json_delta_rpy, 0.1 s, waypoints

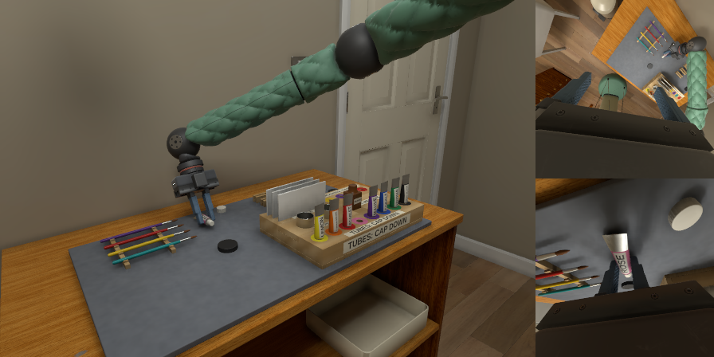R 855 -354 32, -43 23 -87, -47 -89 -1, 22. L 841 -36 624, 0 0 -100, 0 -100 0, 110. Camera 327 302 403, 44 -84 -31, -89 -45 -3

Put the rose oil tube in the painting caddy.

{"right": {"position": {"x": -1.2, "y": -0.2, "z": 31.0}, "rotation": {"roll": -0.5, "pitch": -0.5, "yaw": -0.5}, "grip": 0.18}, "left": {"position": {"x": 0.3, "y": -0.5, "z": -0.1}, "rotation": {"roll": -0.1, "pitch": -0.1, "yaw": 0.0}}}
